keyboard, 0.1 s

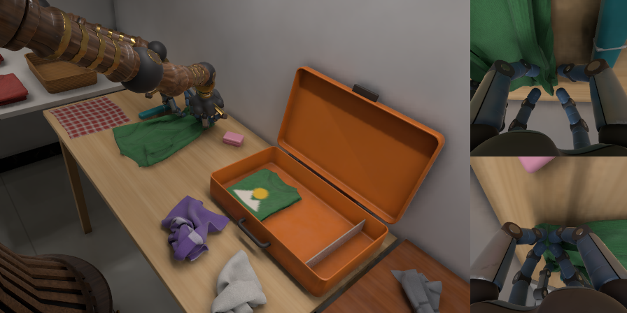R -46 814 1288, 6 92 39, -100 3 6, 11, tips 0 -16 175, 12 0 173, -2 15 174, -13 -2 173. L -149 815 1373, 37 92 13, -91 34 25, 51, tips 0 35 179, 35 0 179, 0 -35 179, -35 0 179. Base. Camera 850, 5 61 79, 100 -8 0

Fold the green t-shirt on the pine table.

R> x11 L> r2
